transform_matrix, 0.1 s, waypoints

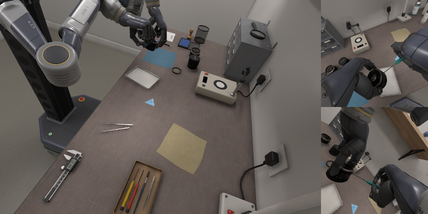R 494 7 221, 47 -9 -88, 86 29 42, 0, tips 18 36 107, 20 54 108, 7 46 63, -10 43 56, -22 42 51. L 476 108 187, -23 -35 -91, -97 1 24, 55, tips 15 -14 124, 23 -83 125, 5 -84 125, -10 -43 55, -22 -42 51. Camera 685 -605 596, -8 65 -75, 94 30 16
right matrix: -0.217 0.858 0.466 0.494 0.952 0.292 -0.095 0.007 -0.218 0.423 -0.880 0.221; gripper: 0.000; thumb: 0.018 0.036 0.107; index: 0.020 0.054 0.108; middle: 0.007 0.046 0.063; ring: -0.010 0.043 0.056; little: -0.022 0.042 0.051
left matrix: 0.079 -0.970 -0.230 0.476 -0.936 0.007 -0.351 0.108 0.342 0.243 -0.908 0.187; gripper: 0.055; thumb: 0.015 -0.014 0.124; index: 0.023 -0.083 0.125; middle: 0.005 -0.084 0.125; ring: -0.010 -0.043 0.055; little: -0.022 -0.042 0.051

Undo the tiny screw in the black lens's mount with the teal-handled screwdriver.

right matrix: -0.223 0.855 0.468 0.495 0.952 0.295 -0.086 0.004 -0.211 0.426 -0.880 0.223; gripper: 0.001; thumb: 0.019 0.042 0.104; index: 0.020 0.047 0.103
left matrix: 0.075 -0.970 -0.231 0.475 -0.936 0.012 -0.351 0.108 0.343 0.242 -0.908 0.187; gripper: 0.040; thumb: 0.019 -0.056 0.111; index: 0.022 -0.062 0.121; middle: 0.006 -0.062 0.119; ring: -0.010 -0.044 0.055; little: -0.021 -0.042 0.051
